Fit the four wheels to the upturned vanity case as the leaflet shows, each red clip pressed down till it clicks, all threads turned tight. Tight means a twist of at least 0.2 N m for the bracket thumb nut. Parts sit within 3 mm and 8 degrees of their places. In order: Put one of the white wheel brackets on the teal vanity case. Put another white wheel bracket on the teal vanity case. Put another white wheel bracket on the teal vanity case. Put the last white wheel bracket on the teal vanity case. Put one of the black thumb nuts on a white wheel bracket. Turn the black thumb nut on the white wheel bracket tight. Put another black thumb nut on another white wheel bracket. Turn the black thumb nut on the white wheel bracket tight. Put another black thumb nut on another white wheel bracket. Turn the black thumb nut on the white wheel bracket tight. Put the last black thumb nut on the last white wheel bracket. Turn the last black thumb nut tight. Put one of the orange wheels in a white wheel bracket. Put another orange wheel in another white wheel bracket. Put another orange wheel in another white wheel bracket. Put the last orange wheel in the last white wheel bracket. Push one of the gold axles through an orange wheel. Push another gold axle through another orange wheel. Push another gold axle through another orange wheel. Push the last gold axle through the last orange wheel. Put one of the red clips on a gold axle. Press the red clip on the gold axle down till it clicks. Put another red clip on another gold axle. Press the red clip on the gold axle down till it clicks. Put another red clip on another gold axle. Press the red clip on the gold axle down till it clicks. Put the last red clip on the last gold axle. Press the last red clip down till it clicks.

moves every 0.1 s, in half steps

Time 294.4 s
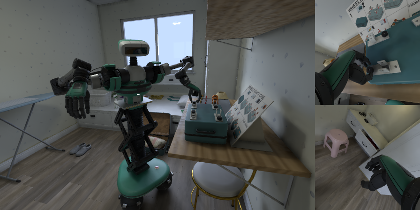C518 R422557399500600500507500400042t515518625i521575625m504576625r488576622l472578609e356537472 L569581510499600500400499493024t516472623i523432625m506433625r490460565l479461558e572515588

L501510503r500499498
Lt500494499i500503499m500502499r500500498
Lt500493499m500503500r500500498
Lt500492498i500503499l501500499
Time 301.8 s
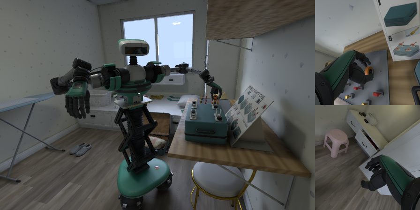C518 R423556399500600500507500400042t515518625i521575625m504576625r488576622l472578609e356537472 L619585539500600500401500486031t515476625i523430625m506430625r490460566l479461560e567529617

L534512537500464500500e507498492
L534510537500464500500e505496491
L533512541502462501500e507498488
L533512541500462500500e507498488
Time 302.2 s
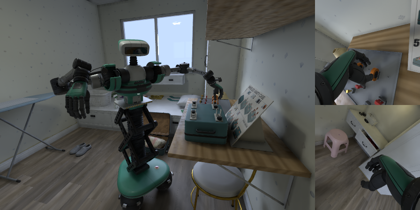C518 R423557399500600500507500400042t515518625i521575625m504576625r488576622l472578609e356537472 L627588548499600500411499455031t515476625i523430625m506430625r490460566l479461560e568529615

L533512541500462500500e505496487
L531510540500462500500
L528512540502464501500
L526514544503464499500
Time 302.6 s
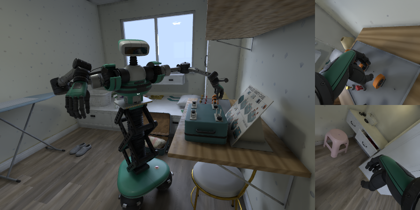C518 R423557399500600500507500400042t515518625i521575625m504576625r488576622l472578609e356537472 L633590556499600500424499435031t515476625i523430625m506430625r490460566l479461560e569528612

L526512544500462500500
L523512545500462500500
L520512547500462500500
L514514553502464501500
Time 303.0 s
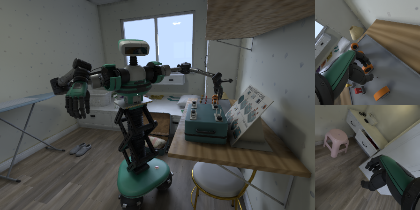C518 R423557399500600500507500400042t515518625i521575625m504576625r488576622l472578609e356537472 L639594568499600499449499414031t515476625i523430625m506430625r490460566l479461560e570529610

L509514559502466501500
L491510554501476498500
L476506544501486498500
L479502525500494500500
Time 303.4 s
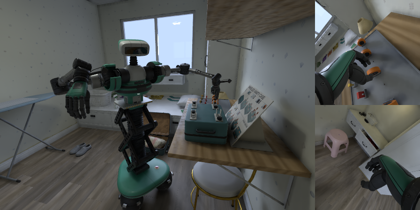C518 R423557399500600500507500400042t515518625i521575625m504576625r488576622l472578609e356537472 L636596578500600500463500407031t515476625i523430625m506430625r490460566l479461560e568531614

hold
hold
hold
L500500500
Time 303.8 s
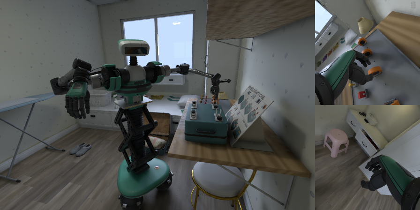C518 R423557399500600500507500400042t515518625i521575625m504576625r488576622l472578609e356537472 L636596578499600500463500407031t515476625i523430625m506430625r490460566l479461560e568531615

hold
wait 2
L497504505501498498500
L495512509
L496524507
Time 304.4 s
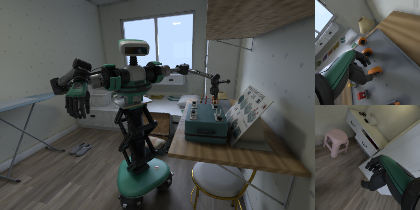C518 R423557399500600500507500400042t515518625i521575625m504576625r488576622l472578609e356537472 L635597579500600500464500407031t515476625i523430625m506430625r490460566l479461560e567531616

L499534502
L500532500
L500522500
L500510500
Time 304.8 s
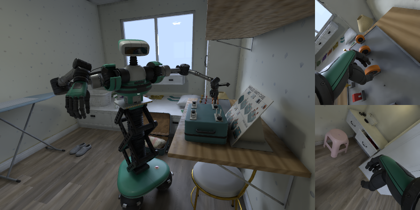C518 R423557399500600500507500400042t515518625i521575625m504576625r488576622l472578609e356537472 L635604580500600500464500407031t515476625i523430625m506430625r490460566l479461560e568532615

hold
hold
Lt500494500i500505500m500504500
L500500500
Lt500494500i500505500m500504500
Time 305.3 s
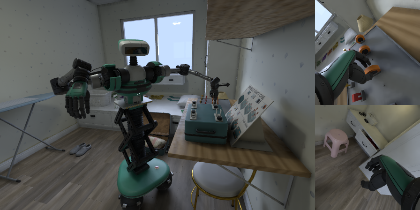C518 R423557399500600500507500400042t515518625i521575625m504576625r488576622l472578609e356537472 L635604580500600500464500407023t515472625i523434626m506433625r490460566l479461560e568532615

Lt500495500i500505500m500504500
Lt500495500i500505500m500504500
Lt500495500i500506500m500504500
Lt500500499i500504500m500504500
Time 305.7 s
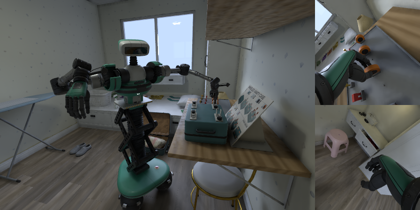C518 R423557399500600500507500400042t515518625i521575625m504576625r488576622l472578609e356537472 L635604580500600500464500407014t515467625i524439626m506438625r490460566l479461560e568532615

Lt500500499i500500499m500505500
Lt501494499i500503499m500501500
Lt502486497i499506499m500502499r500500498l500500498
Lt502480494i499509498m500504497r500500497
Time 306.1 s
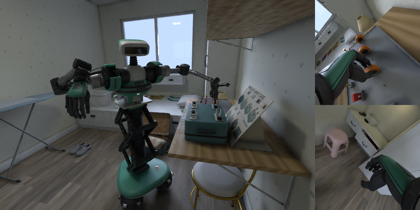C518 R423557399500600500507500400042t515518625i521575625m504576625r488576622l472578609e356537472 L635604580500600500464500407012t515467625i524440626m506439626r490460565l479461559e568532615

Lt502481493i498510496m500507496r500500497l501500497
Lt502481494i498511496m500509496r500500497
Lt502482494r500500497l501499497
Lr500500497
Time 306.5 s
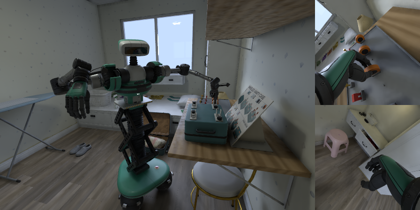C518 R423557399500600500507500400042t515518625i521575625m504576625r488576622l472578609e356537472 L635604580500600500464500407011t515466625i524440626m507439625r490460562l479461556e568532615

hold
Lr500499497l500500498
L500488500
L500468500
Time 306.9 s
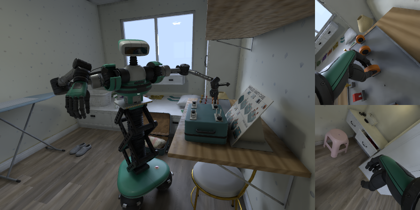C518 R423557399500600500507500400042t515518625i521575625m504576625r488576622l472578609e356537472 L635603580500600500464500407011t515466625i524440626m507439625r490459558l479460553e568532615

L509456487500502500500r499499498l500499498
L529460463500508500500e515480465
L536464438500518500500e519476449
L526462423500528500500r500499499l500499499e516476454
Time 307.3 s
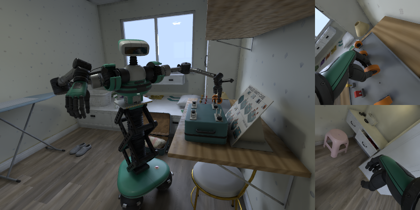C518 R423557399500600500507500400042t515518625i521575625m504576625r488576622l472578609e356537472 L641593570500600500455500411011t515466625i524440626m507439625r490458556l479459551e570529609

L508462418500536500500
L498458419498538499500
L490458422498538499500
L486460422500538500500
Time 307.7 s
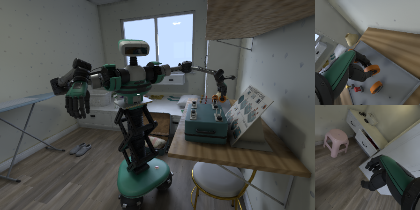C518 R423556399500600500507500400042t515518625i521575625m504576625r488576622l472578609e356537472 L640585553500600500432500427011t515466625i524440626m507439625r490458556l478458551e571525603

L482462420500538500500
L480464421500538500500
L477462421497538501500
L473462424497538501500
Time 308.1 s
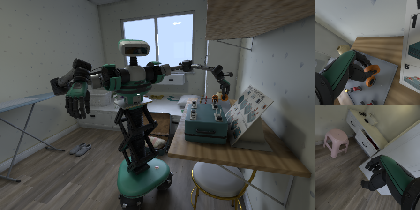C518 R423557398500600500507500400042t515518625i521575625m504576625r488576622l472578609e356537472 L636577535500600500414499449011t515466625i524440626m507439625r490458556l478458551e572523599

L470462425500538500500e500482479
L470464426500538500500e499476477
L468466425498538499500
L463468425497538501500
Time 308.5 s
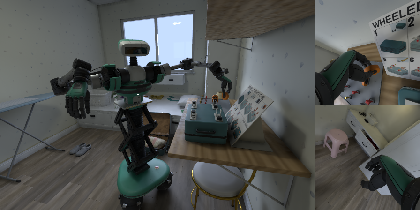C518 R423557399500600500507500400042t515518625i521575625m504576625r488576622l472578609e356537472 L630570521500600500404500472011t515466625i524440626m507439625r490458556l478458551e572518594

L460466428499538502500
L456468430500538500500
L453470431500538500500
L450472434497538501500e497484480
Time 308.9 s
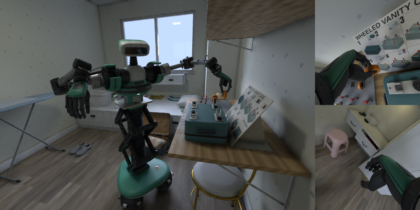C518 R423557399500600500507500400042t515518625i521575625m504576625r488576622l472578609e356537472 L619562503499600501400499504011t515466625i524440626m507439625r490458556l478458551e572516589

L440476438497536501500e497486485
L429480446500534500500e497488489
L430490462500526500500t503481493r500499500e497488494
L440500485499514502500e498494508
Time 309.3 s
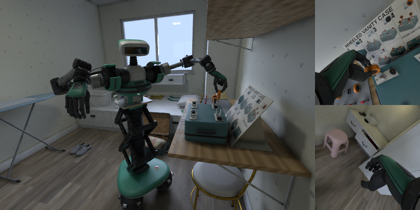C518 R422557399500600500507500400042t515518625i521575625m504576625r488576622l472578609e356537472 L605560493499600501403499526011t515466625i524440626m507439625r490457556l478458551e571513586

L460506499499506502500
L485502503
L499500502500500500500
hold
L500500500
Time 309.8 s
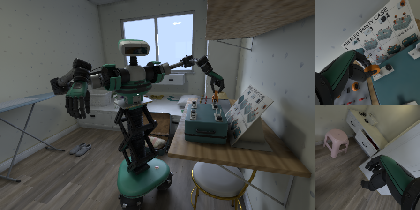C518 R423557399500600500507500400042t515518625i521575625m504576625r488576622l472578609e356537472 L601560493499600500404499527011t515465624i524440626m507439625r490457556l478458551e571513587

hold
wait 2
L499502502499498497500
L496506503498496492500
L495508504499494490500t503482494m499509496
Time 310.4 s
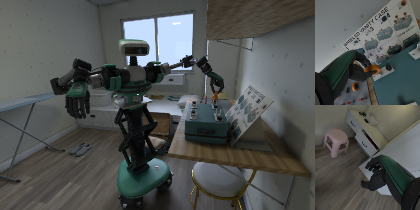C518 R423557399500600500507500400042t515518625i521575625m504576625r488576622l472578609e356537472 L601561493501600500404501527011t515465624i524440626m507439625r490457556l478458551e571513587

L500508504
L504510502
L502510501
L500510500
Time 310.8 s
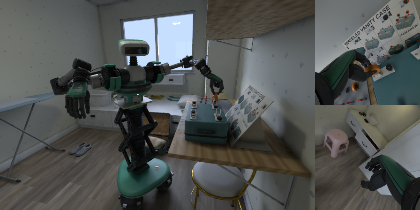C518 R423557399500600500507500400042t515518625i521575625m504576625r488576622l472578609e356537472 L601563494504600500403504524011t515466625i524440626m506440625r490457556l478458551e572514587

L498510499
L498510499
L500510500
L500510500
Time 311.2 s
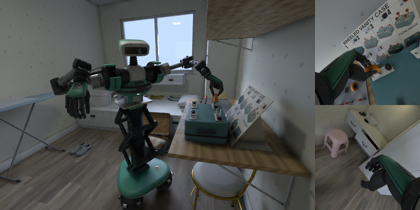C518 R423557399500600500507500400042t515518625i521575625m504576625r488576622l472578609e356537472 L601566494504600500403504525011t515466625i524440626m506440625r490457556l478458551e572515587

L499512502
L499512502
L500510500
L500510500
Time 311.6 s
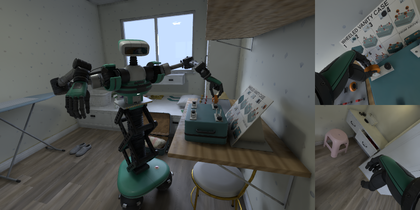C518 R423557399500600500507500400042t515518625i521575625m504576625r488576622l472578609e356537472 L601568494504600500403504525011t515466625i524440626m506440625r490457556l478458551e572516587

L500510500
L500510500
L500510500
L500510500
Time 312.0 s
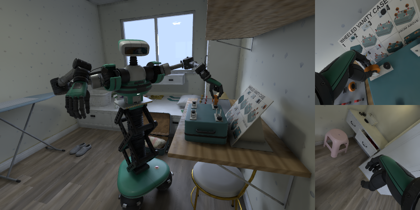C518 R423557399500600500507500400042t515518625i521575625m504576625r488576622l472578609e356537472 L601570494504600500403504524011t515466625i524440626m506440625r490457556l478458551e572517587

L499510502
L499510502
hold
L500498500
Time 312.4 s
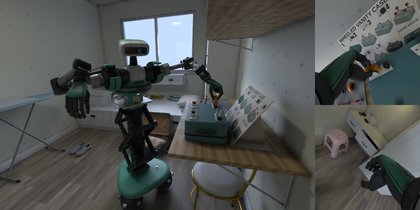C518 R422557399500600500507500400042t515518625i521575625m504576625r488576622l472578609e356537472 L601572494504600499403504525011t515466625i524440626m506440625r490457556l478458551e572517587

L500500500500500500500
hold
L500500500
hold
hold
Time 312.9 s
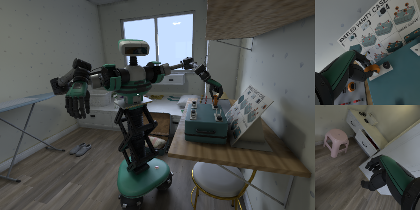C518 R422557399500600500507500400042t515518625i521575625m504576625r488576622l472578609e356537472 L601572494504600499403504525011t515466625i524440626m506440625r490457556l478458551e572517587

Lt502485495i499509497m499507497
Lt501494499i500503499m500503499
Lt500501500i500499500m500499500
Lt500501500
Lt500501500i499498500m500498500
Lt500502500i500498500m500498500
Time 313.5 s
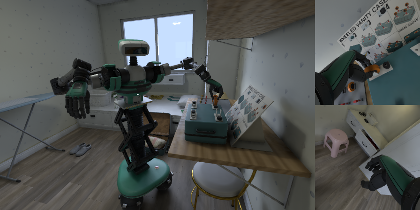C518 R423557399500600500507500400042t515518625i521575625m504576625r488576622l472578609e356537472 L601572494504600499403504525015t515468625i524438626m506437625r490457556l478458551e572517587

Lt500505500i500495500m500495500r500501501l500500501
Lt500507499i500494499m500494500r500502504l500502504
Lt500505499m500496500r500501503l500501503
Li500498500m500499500r500501506l501502505
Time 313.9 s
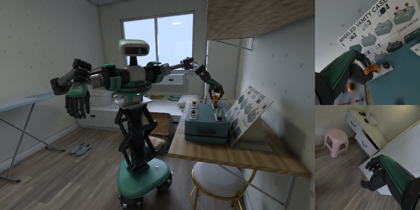C518 R423557399500600500507500400042t515518625i521575625m504576625r488576622l472578609e356537472 L601572494504600499403504525027t515474624i524432625m506432625r490459559l478460554e572517587

L500498500l500500503
L500484500r500500504l500500503
L503468504t500502500i500498500m500498500r500500502l500500502
L511472526500498500500r500500502
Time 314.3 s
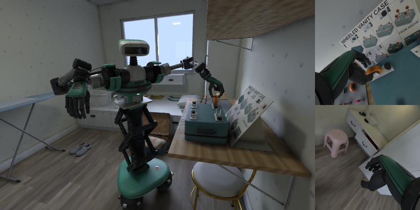C518 R423557399500600500507500400042t515518625i521575625m504576625r488576622l472578609e356537472 L601569494504600499403504525028t515475624i524431626m506432625r490459564l478460558e572516587

L521488553500494500500
L531502576500488500500r500501501l501500501
L537512591500480500500r500501501
L540516597500472500500e490522568
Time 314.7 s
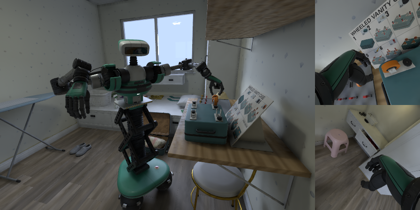C518 R423557399500600500507500400042t515518625i521575625m504576625r488576622l472578609e356537472 L608569512504600499401504513031t515476624i524430626m506430625r490460566l479460559e571520600

L540518597499468502500l500501501e488520560
L539518596501466503500
L539520596502466501500
L540520597500468500500
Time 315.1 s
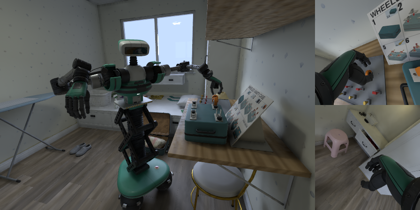C518 R422557399500600500507500400042t515518625i521575625m504576625r488576622l472578609e356537472 L617573533504600500401503488031t515476624i524430626m506430625r490460566l479461560e568525613

L540520597500468500500
L540520597502466501500
L539520596501466503500
L540520594499468502500
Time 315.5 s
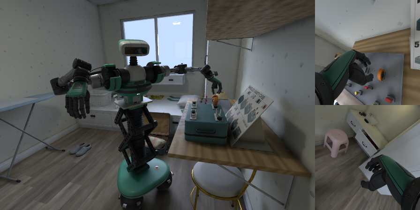C518 R423557399500600500507500400042t515518625i521575625m504576625r488576622l472578609e356537472 L625578554502600500407502464031t515476624i524430626m506430625r490460566l479461560e564531622

L540520594500468500500
L539522596502466501500
L539522596502466501500
L539522596500466500500
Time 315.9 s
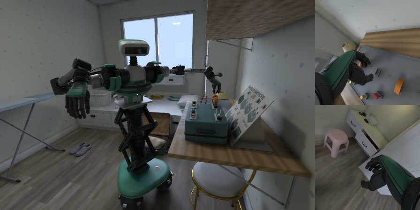C518 R423557399500600500507500400042t515518625i521575625m504576625r488576622l472578609e356537472 L633582572501600500417501444031t515476624i524430626m506430625r490460566l479461560e560535629

L539520596500468500500
L540522594502468501500e491510509
L540522594502466501500e495508502
L540522594499466502500e498506499
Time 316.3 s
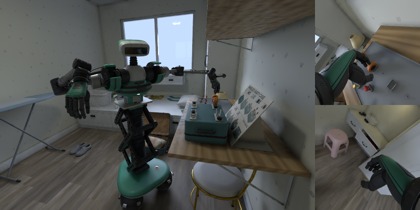C518 R422557399500600500507500400042t515518625i521575625m504576625r488576622l472578609e356537472 L641587594500600501433501426031t515476624i524430626m506430625r490460566l479461560e558537631

L540522594499468502500
L537524595500468500500
L538524594500468500500
L538524589500474500500
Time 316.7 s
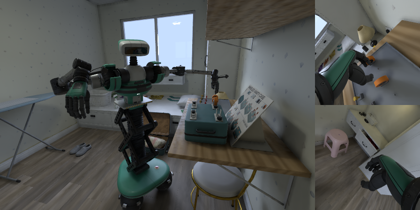C518 R422557399500600500507500400042t515518625i521575625m504576625r488576622l472578609e356537472 L651592617499600499456499410031t515476624i524430626m506430625r490460566l479461560e560536629

L537520586503480499500
L530516571503488499500
L522512551500494500500
L512506527
